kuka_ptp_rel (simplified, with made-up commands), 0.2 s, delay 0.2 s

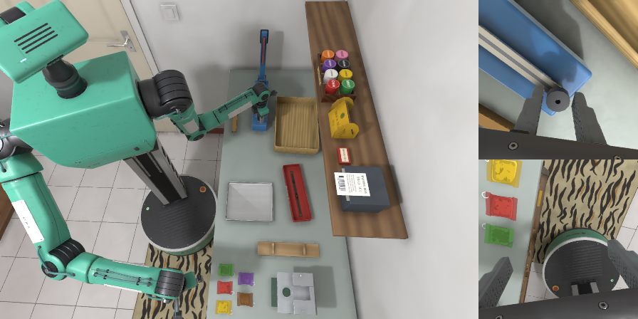R joints 50 3 -66 74 46 -96 61, 570 74 195, 0 0 -100, 0 -100 0, 110. L joints -18 2 100 97 18 -101 -2, -109 655 93, 1 1 -100, 100 8 1, 33. Torso joints 866. Base. Camera 678 285 1229, -45 13 -88, 35 94 -4

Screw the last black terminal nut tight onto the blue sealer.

R: PTP_REL {A1 -0.01, A2 0.03, A3 0.01, A4 0.06, A5 0.00, A6 -0.02, A7 0.02}
L: PTP_REL {A1 5.66, A2 1.84, A3 5.04, A4 0.28, A5 -7.00, A6 -0.53, A7 17.62}
